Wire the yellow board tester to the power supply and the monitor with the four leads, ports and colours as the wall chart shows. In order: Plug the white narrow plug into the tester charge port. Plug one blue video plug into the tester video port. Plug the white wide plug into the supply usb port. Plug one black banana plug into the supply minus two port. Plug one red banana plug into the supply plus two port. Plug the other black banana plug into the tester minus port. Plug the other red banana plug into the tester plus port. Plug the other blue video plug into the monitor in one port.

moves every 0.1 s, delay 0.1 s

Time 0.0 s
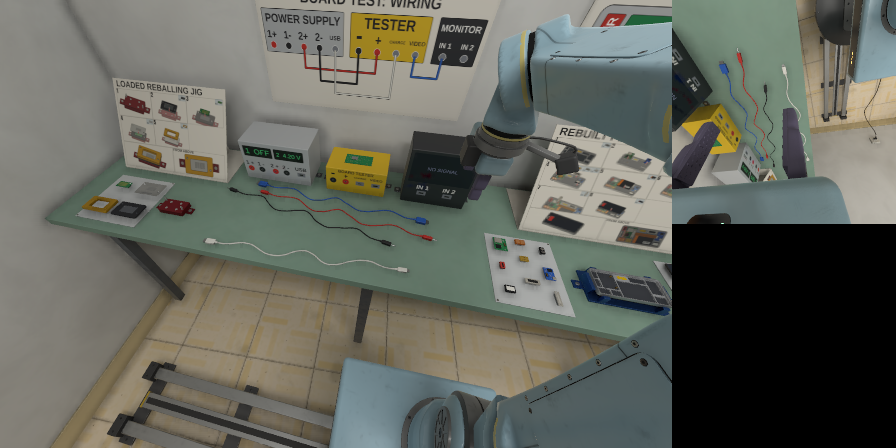C549 R562583335503600501478502402072e552518255

hold
R500498500
R500492500e500492500
R500485500e500484500
R500480500e500480500
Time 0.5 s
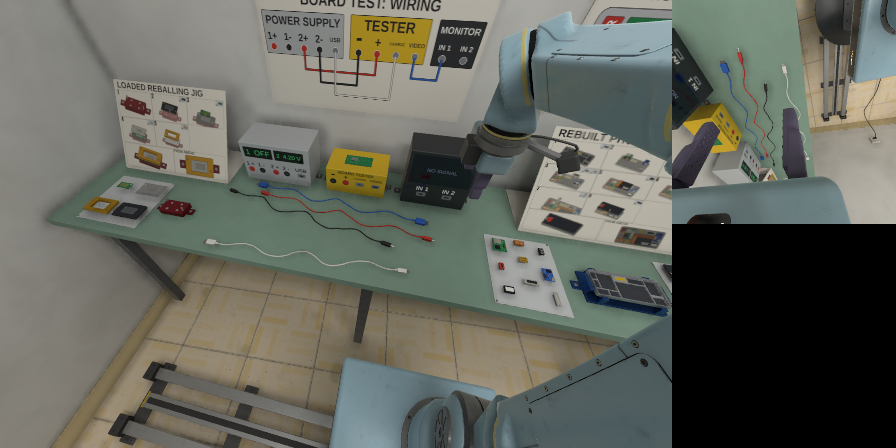C549 R562583335503600501478502402072e552518255

R500475500e500480499
R500474500e500480499
R500479500e500480500
R500482500e500480500
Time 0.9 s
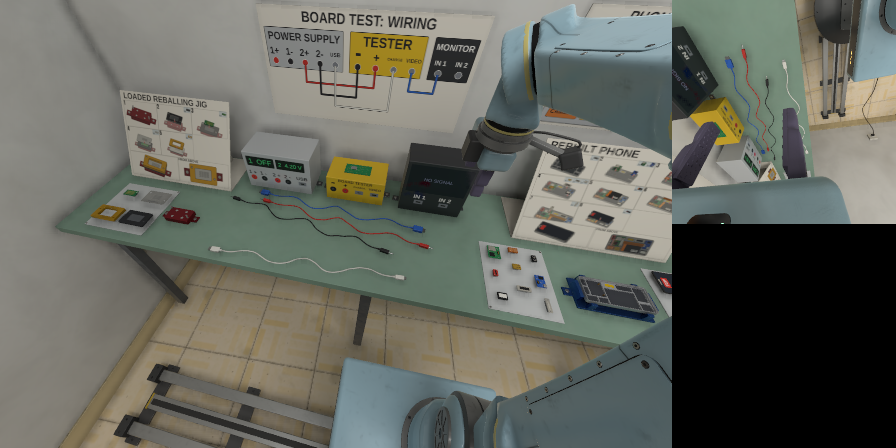C549 R562581335503600501478502402072e552518254

R500481500e500479500
R500480500e500480500
R500480500e500480500
R500481500e500480500
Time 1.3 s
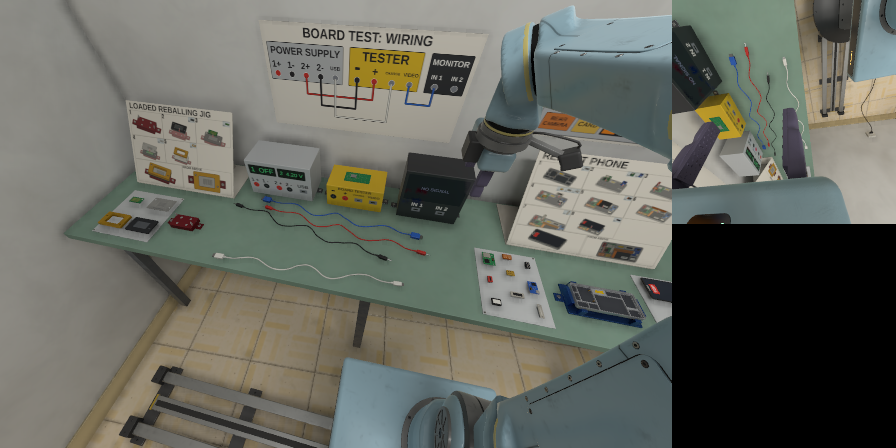C549 R562581335503600501478502402072e552518254

R500481500e500480500
R500484500e500480501
R500490500e500484501
R500497500
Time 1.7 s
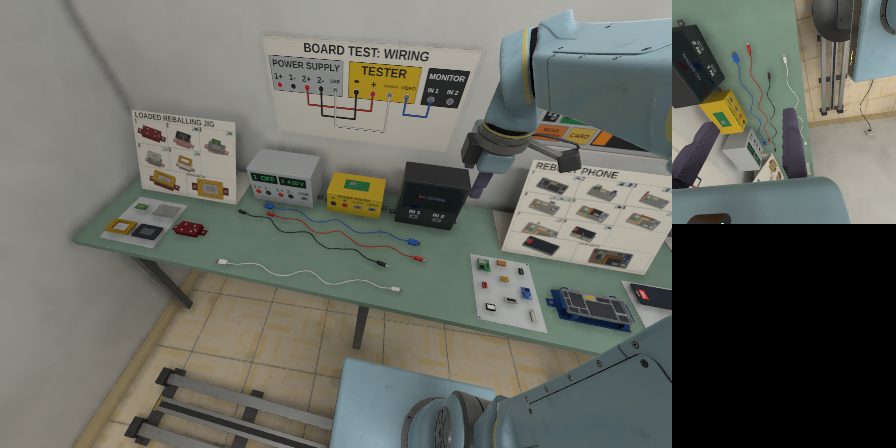C549 R562583335503600501478502402072e552518255

hold
hold
hold
hold
B500502500
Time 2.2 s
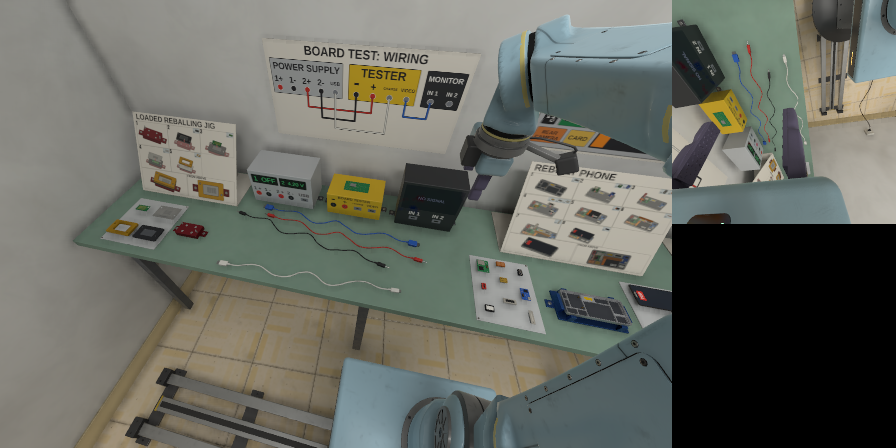C549 R562583335503600501478502402072e552518255

B500509500
B501520500
B501531500
B501541500
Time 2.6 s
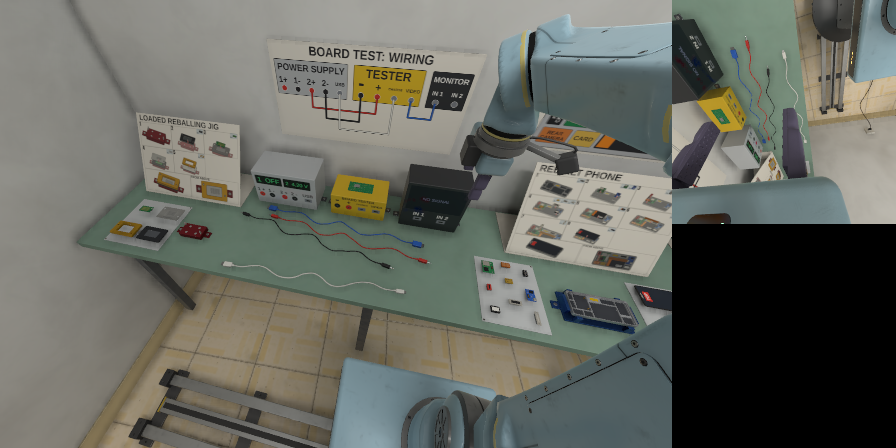C549 R562583335503600501478501402072e552518255

B501550500
B501556500
B502561500
B502563500
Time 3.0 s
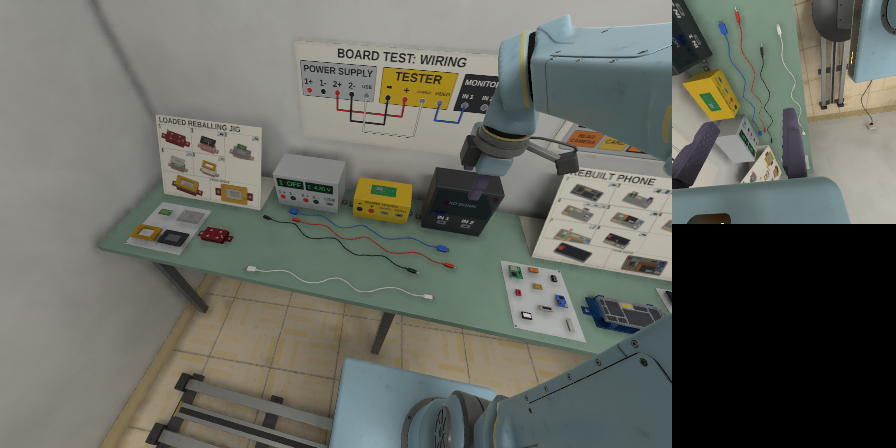C549 R562583335503600501478502402072e552518255

B501564500
B501562500
B502558500
B502553500
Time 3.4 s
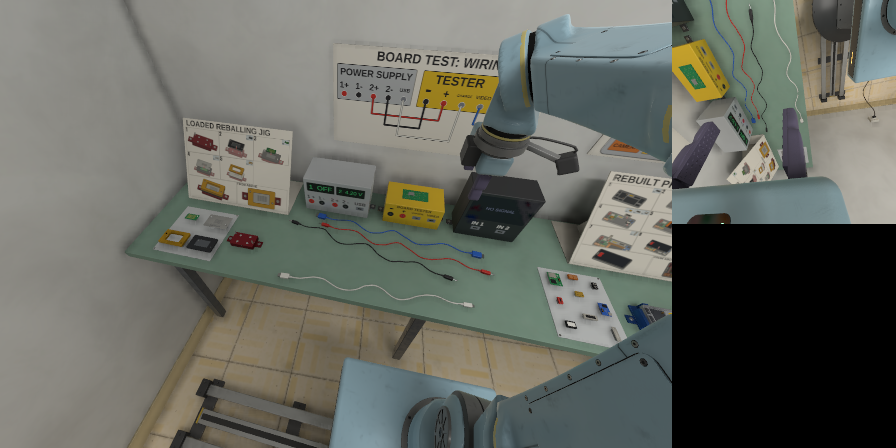C549 R563583335503600501478502402072e552518255

B501546500
B500537500
B501527500
B501517500
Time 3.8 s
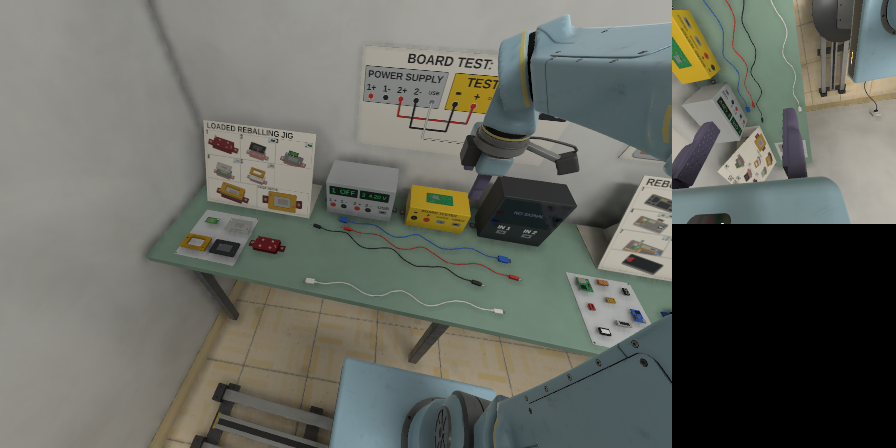C549 R563583335503600501478502402072e552518255

hold
hold
hold
hold
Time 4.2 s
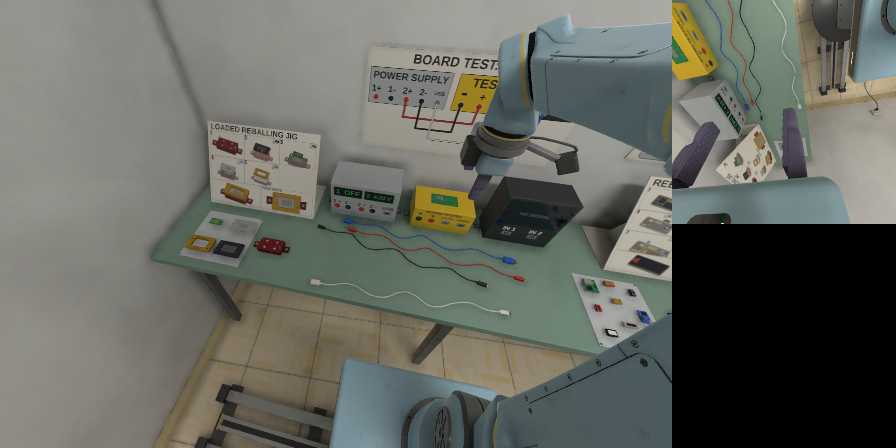C549 R562583335503600501478502402072e552518255

hold
hold
R502503500500500499490
R511520497499500496500
R522538495498500492480
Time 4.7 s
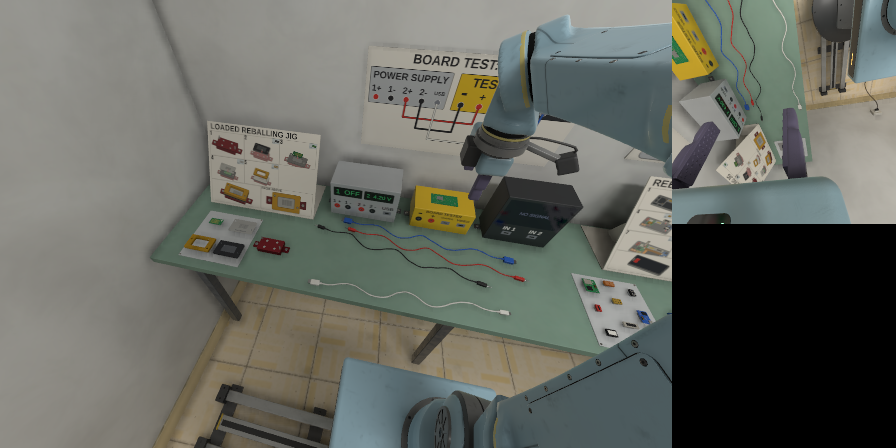C549 R563584335505600501478502402070e552518255

R527545495497499490500
R527545495497499490490
R527545494498499490500
R527545494498499490491
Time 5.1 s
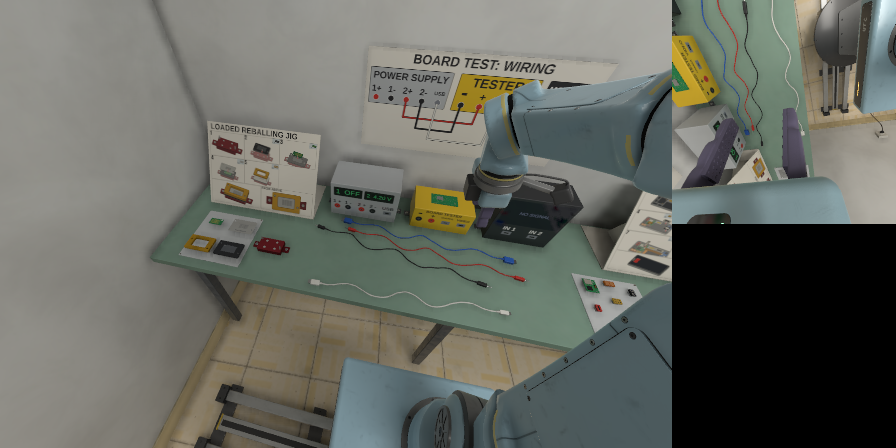C549 R575604333518598496479500402043e555519262

R527546494498500490500
R527546495498500490495
R526545494499499490500
R526544495499499490497
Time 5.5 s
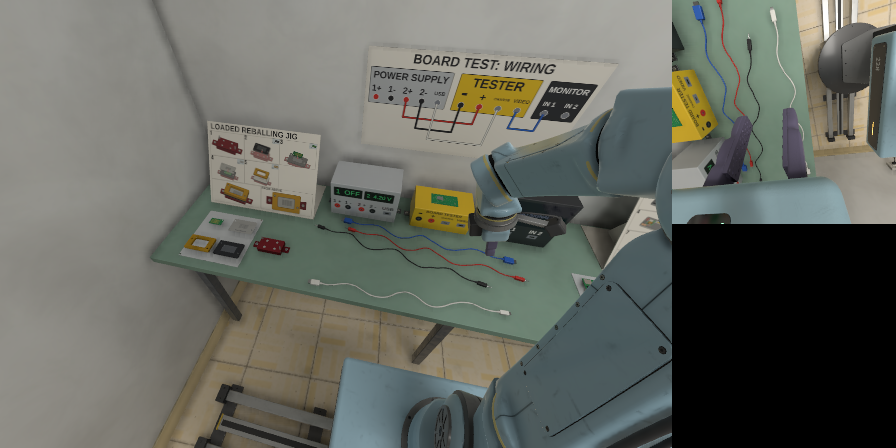C549 R587624330532594493480500402032e560522276

R527545495498499491500
R527545495498499491500
R527545495499499491500
R526545495499499491500
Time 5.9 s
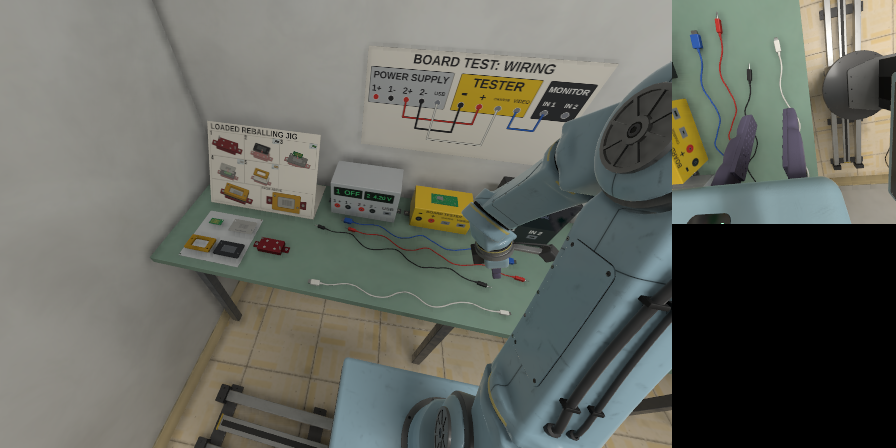C549 R598644327545589491481499402029e565529295

R527545495499500491500
R526545496499500491500
R523543496499499491500e507540549
R520542497500499491500
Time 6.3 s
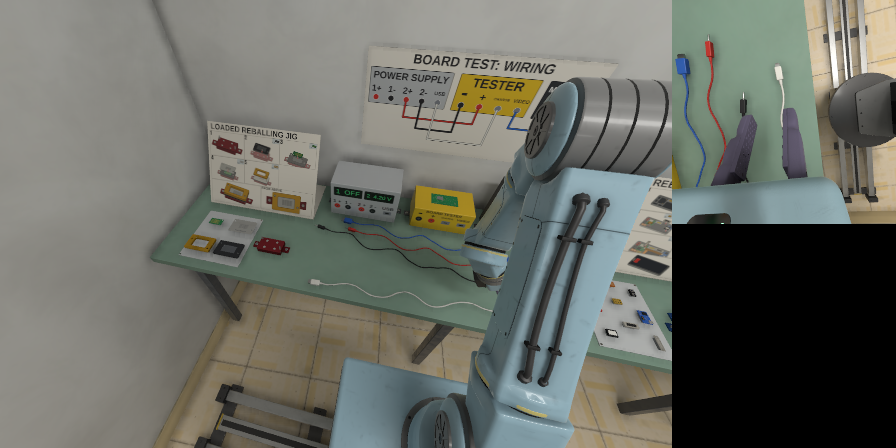C549 R609664325555582489481499402029e567545318

R514538499500499492500
R507533501499499492500
R502520501
hold
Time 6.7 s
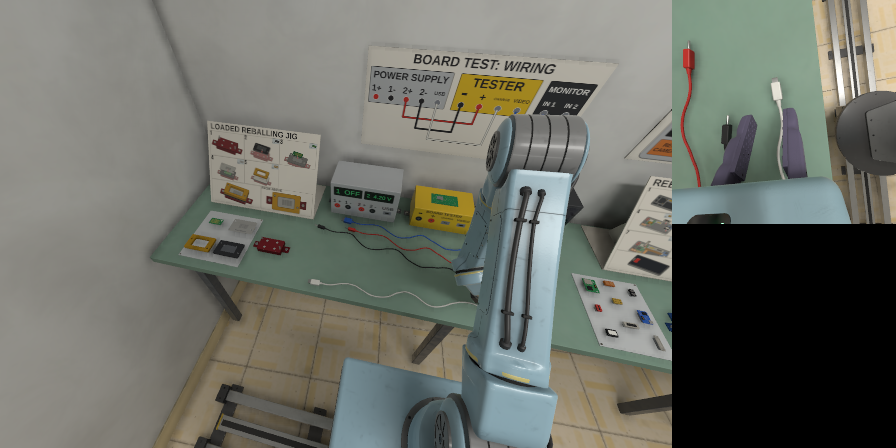C549 R614680324564575488482499402029e569560331

hold
R500500500
hold
R501501500500500500495
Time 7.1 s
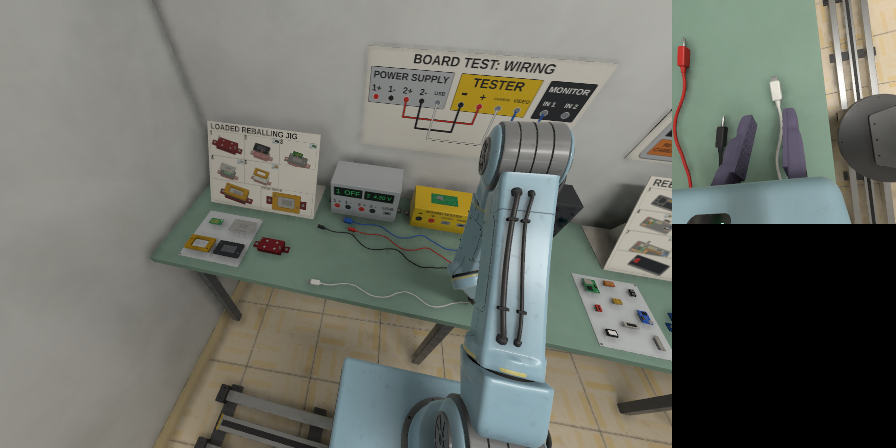C549 R614680324565575488482500402029e570560331

R508505499
R514510498500500499494
R516512498
R514512499
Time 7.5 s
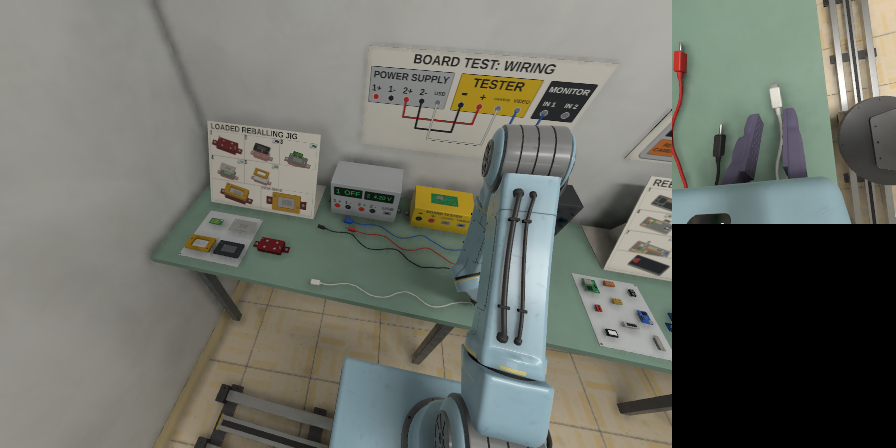C549 R618683323565575488482500402021e574565333

R511510498
R507508499501500500493
R504507501
R502506503
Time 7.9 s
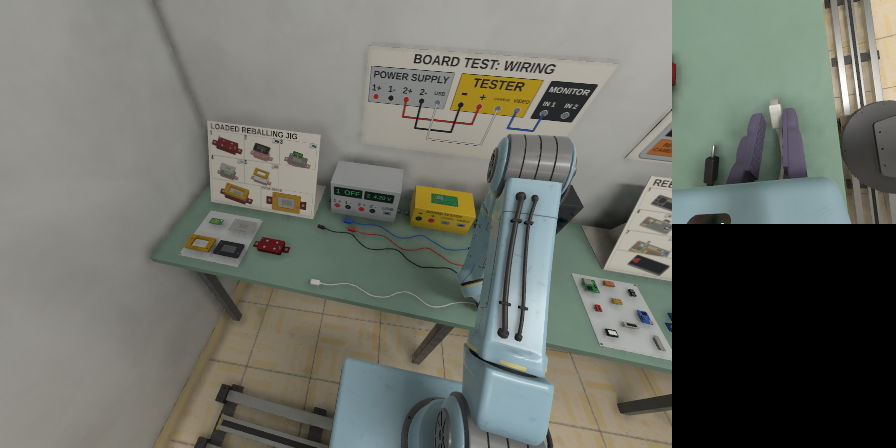C549 R623687323565575488482500402014e578568335

hold
hold
R499502501500500500486
hold
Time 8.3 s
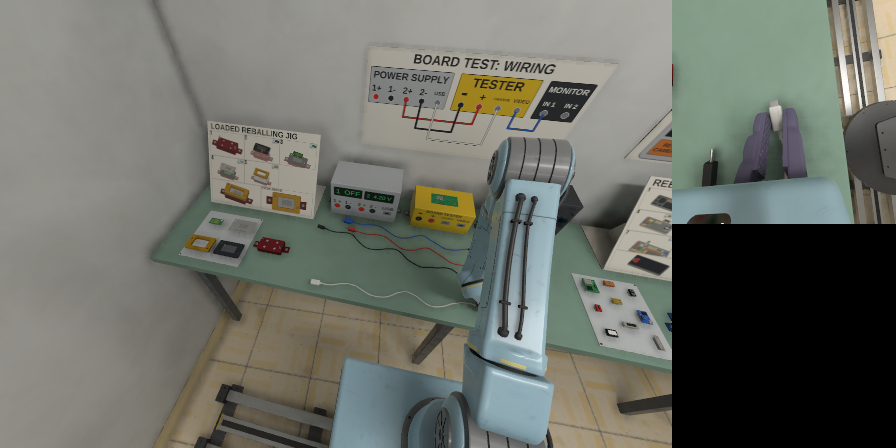C549 R623688323566575488482501402013e578569335

hold
hold
R499499502500498501500
R499485503500492501500
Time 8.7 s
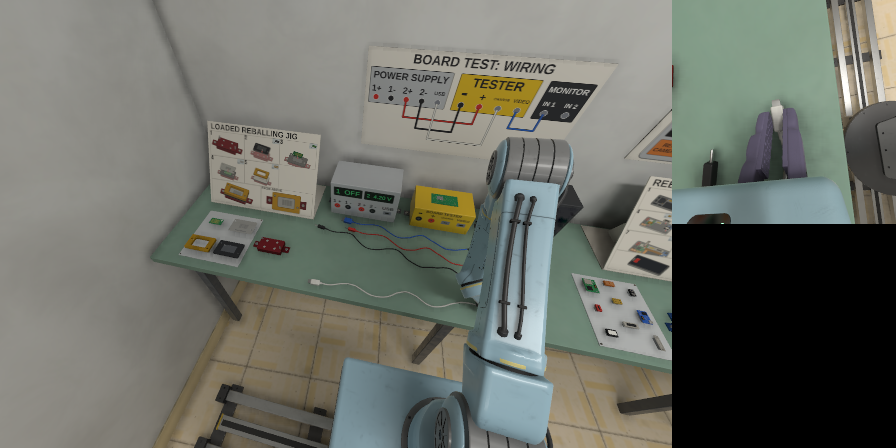C549 R623688323566574488482500402012e577569335

R499470505500487500500
R495470512500483500500
R492480521500482500500
R489487528500481500500
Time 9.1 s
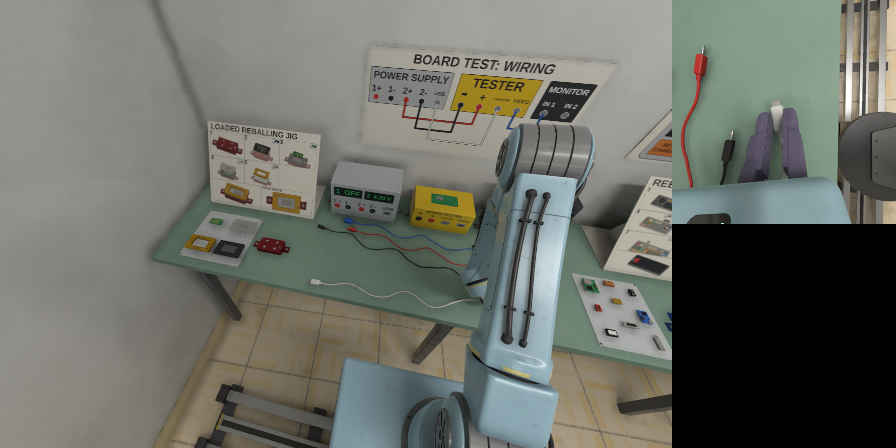C549 R621678328566575502503500400012e574558328

R487492531500481500500
R486494533500481500500
R486495533500481500500
R486495532501481500500
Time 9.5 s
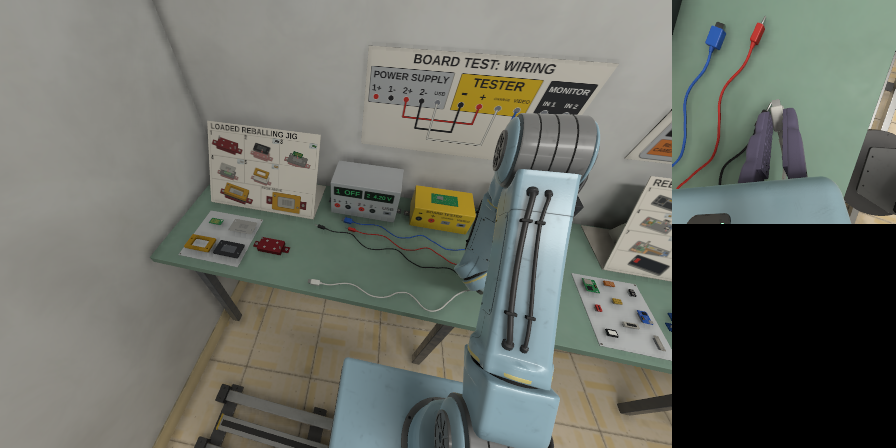C549 R616674341563575521531500405012e570555327

R486496532501481500500
R486497532500481500500
R485499530500482500500
R485500531500481500500e514500497
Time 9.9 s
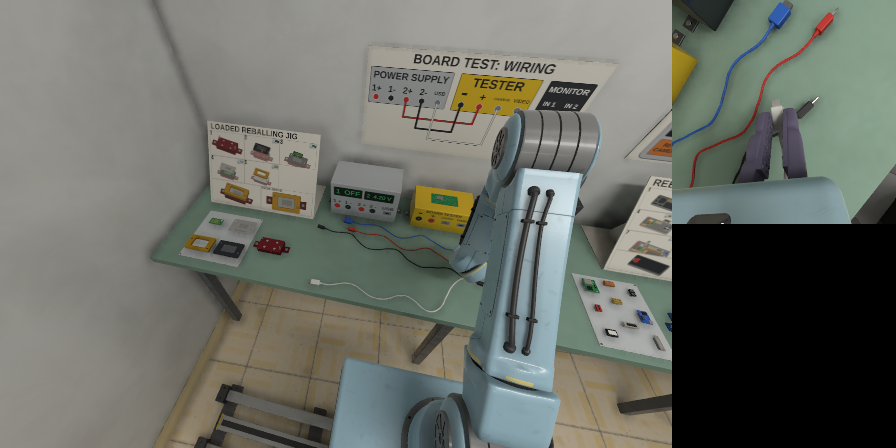C549 R610672355555575538557500418012e570554326

R486501530500481500500e524501495
R487501530501481501500e536503492
R485502530500481501500e547507489
R486502530500481500500e552512487
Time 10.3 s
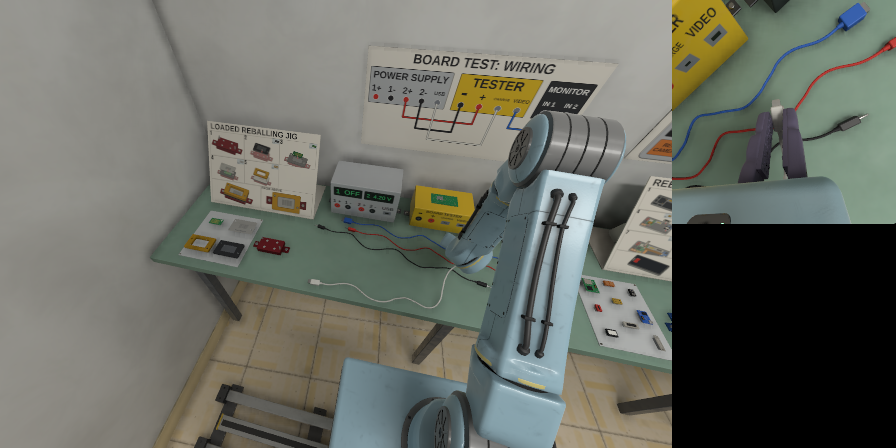C549 R603673369541575552578500438012e584556323

R487502530501482500500e550517488
R488503531501481500500e548521490
R491505531500481501500e542524492
R497508530500484501500e535526495
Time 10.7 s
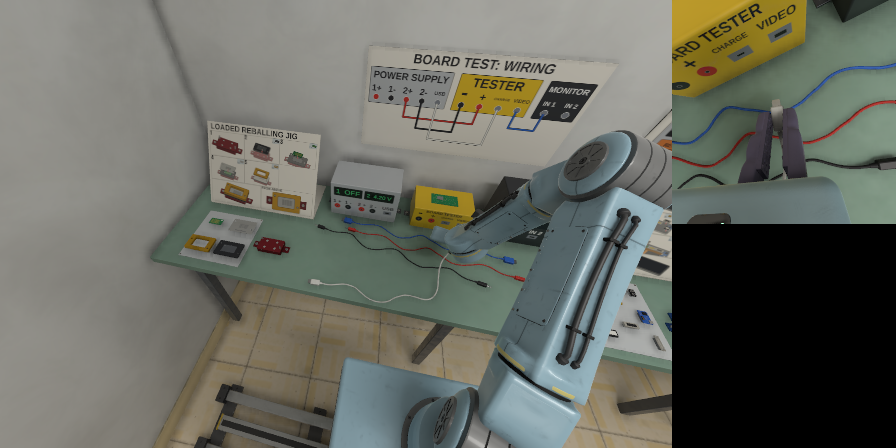C549 R597675382526575561592500462012e603564319

R501510526501487500500e527525498
R502507515501492500500e516516499
Re507506499
R500500500
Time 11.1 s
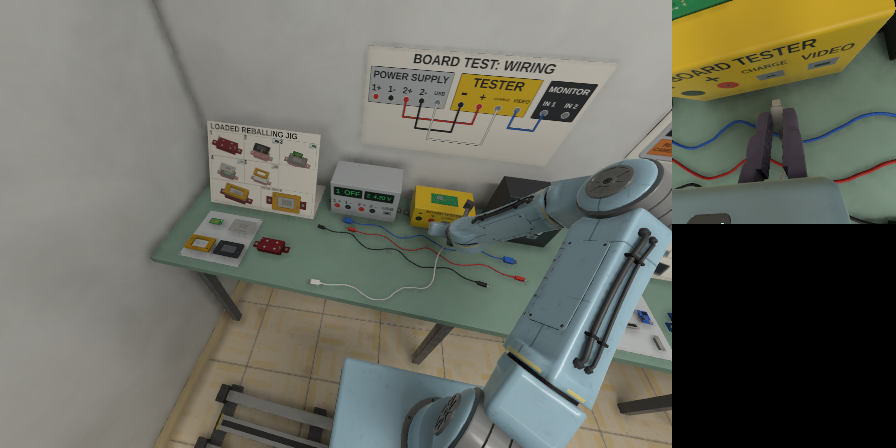C549 R597678391515574565597500477012e610571319

hold
hold
hold
R502501505497499501500
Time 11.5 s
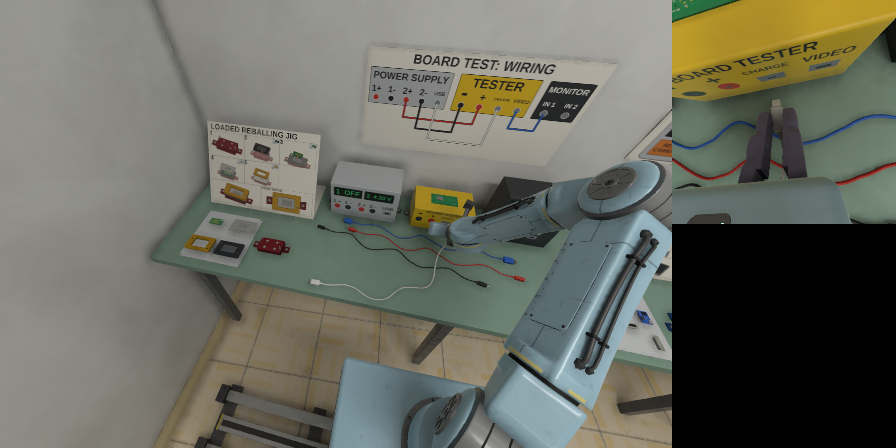C549 R597678391515574565597500477012e610571319

R503501510494498501500e493498504
R502501512494499501500e492499506
R502500511496499501500e491499506
R502500510498499501500e493500505
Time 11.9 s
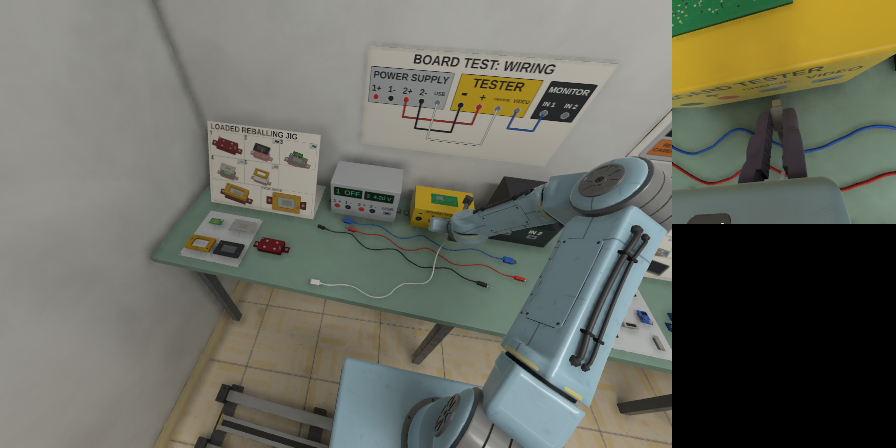C549 R599678396513579560598500479012e607571321

R501500509e495501504
R502500509e496502505
R503500511e496503505
R502500510e497503504
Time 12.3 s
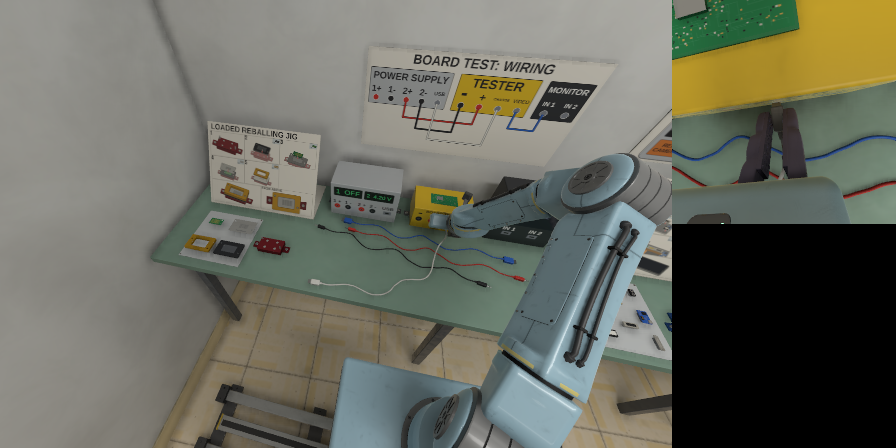C549 R599678399511580559598501480012e605571323

Re499502502
R501500502
R500500499
R500500498
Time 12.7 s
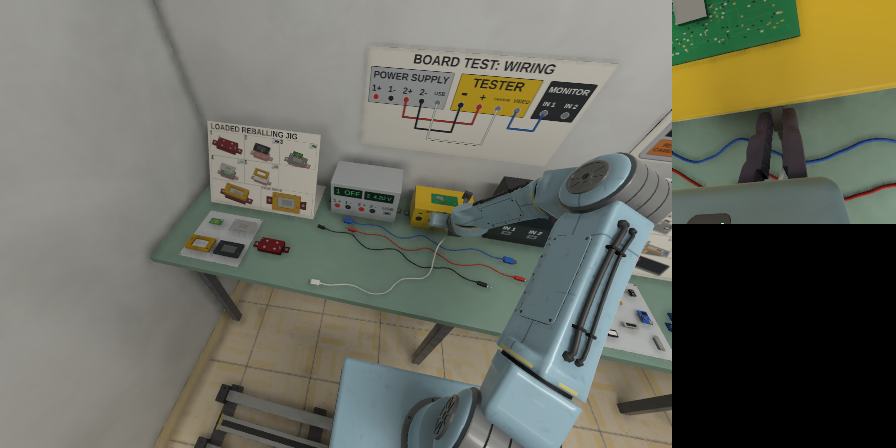C549 R599678398512580559598500479012e605571322

R499500498
hold
hold
R500500498499500500506
R501500499499500500510
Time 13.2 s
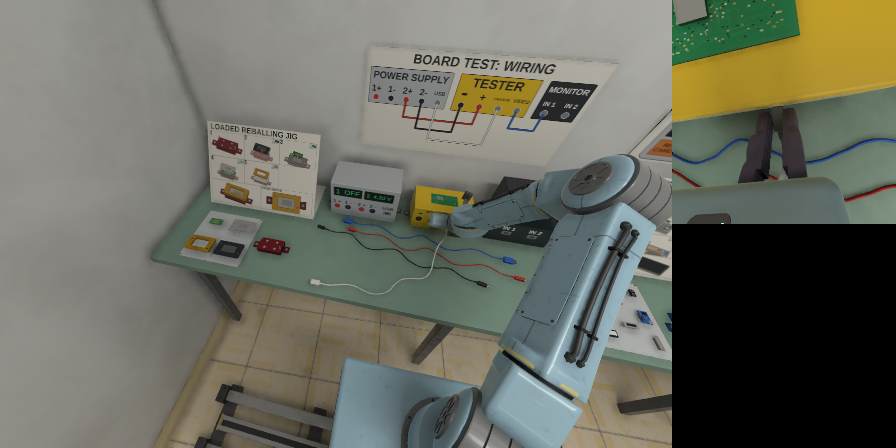C549 R599678398512580559598500479012e605571322

R501500499500500500508
R501498499
R500489494
R497478488
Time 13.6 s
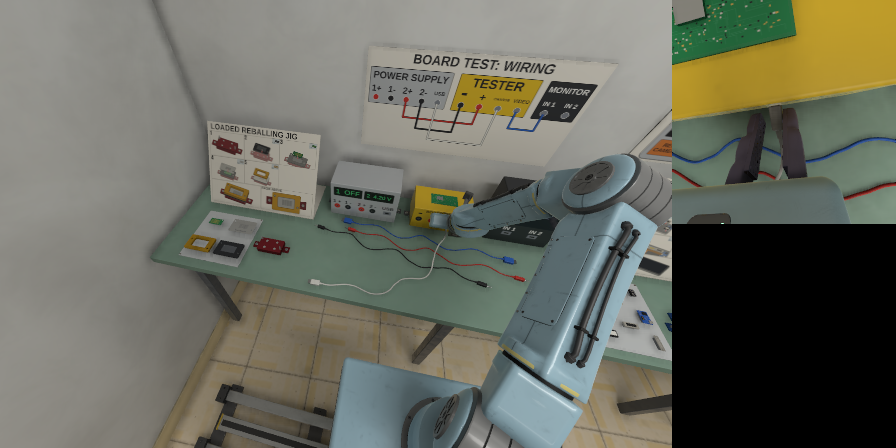C549 R599676397512580559598500479020e605569321

R486475486
R474479489501500500494
R461488495501500499500
R454496500501500499496
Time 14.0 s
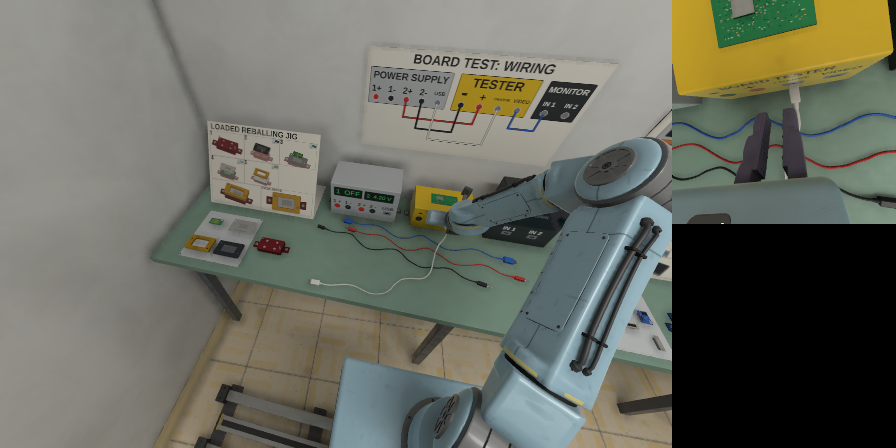C549 R589667393513579560598500479014e599560319

R451501502501501500500
R451502501502501500500
R450502502
R451503502501500499500
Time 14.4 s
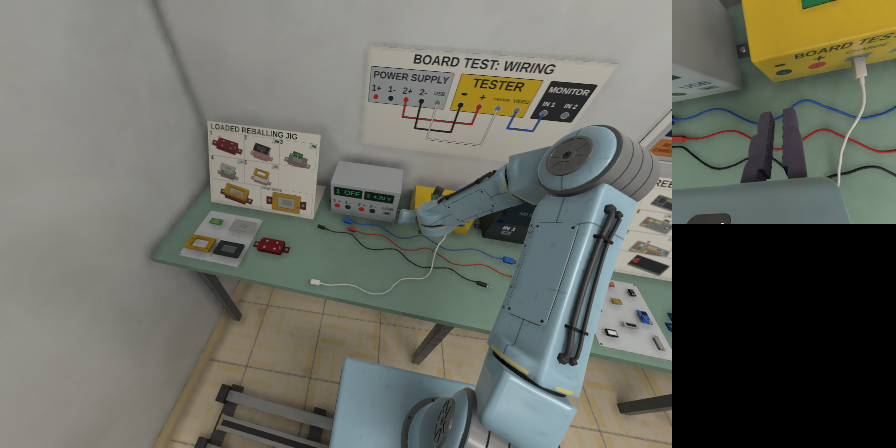C549 R567668394513578562598500478010e587561325

R451503502
R450504502501500500497e471508516
R450504502502501500500
R452505501
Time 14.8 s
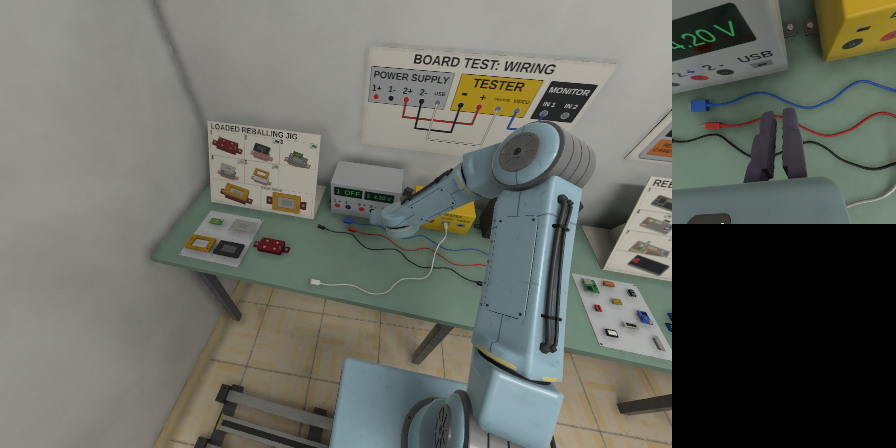C549 R546670395514576563597500478004e574563332

R449505501502500500500
R452506502
R455509502501500500500e468514512
R460513501501500499500e471518512
